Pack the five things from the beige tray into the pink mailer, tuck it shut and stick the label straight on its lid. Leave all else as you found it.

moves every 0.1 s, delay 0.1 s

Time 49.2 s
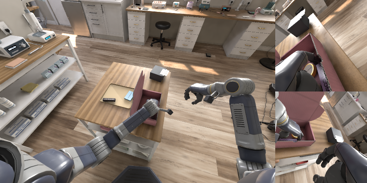C550 R573628340500600500449500586024t515527624i524566626m506567625r490540566l479539560e598618255 L527673350500600500472500404096t515513623i524396624m506395626r490458557l478459552e457628276 E504550

Lt500499500r500501506
Ll500500502
Lr500501505l500500502
Li500499500r500500502
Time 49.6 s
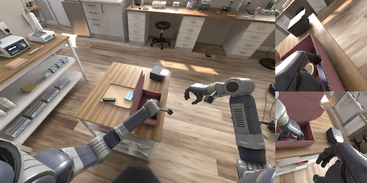C550 R573628340500600500449500586024t515527624i524566626m506567625r490540566l479539560e598618255 L527673350500600500472500404096t515513623i524395624m507394626r490460563l479461557e458628276 E504550

L499498499r500500502l500500502
L499493499
L499485499
L499473500l501500501
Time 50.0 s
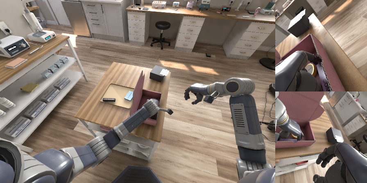C550 R573628340500600500449500586024t515527624i524566626m506567625r490540566l479539560e598618255 L527671350500600500472500404096t515512623i524395625m507394626r490460566l478461559e458628276 E504550

L499465499t500497502i500502501m500503500
L496463494t500493503i500503501m500502500r500500499l501500500
L492466486500499500500t500498501i500501501m500502500r500500499
L484476471500498500500r499500500
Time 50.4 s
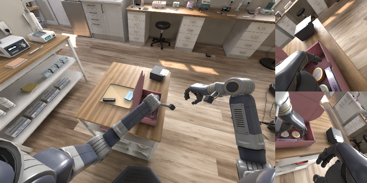C550 R573628340500600500449500586024t515527624i524566626m506567625r490540566l479539560e598618255 L527659349500600500473500404096t515509624i524397625m506396626r490460566l479461559e458627278 E504550

L477488457500498500500r500500501
L472496448499497500500
L470499444499497501500
L470501444500497501500
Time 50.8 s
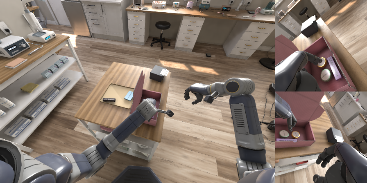C550 R573628340500600500449500586024t515527624i524566626m506567625r490540566l479539560e598618255 L517652330501600500477500403096t515509624i523399626m506397626r490460567l479461559e450634260 E504550

L470501445500497500500
L467501448499496500500
L463502454499496501500
L455504470500496501500
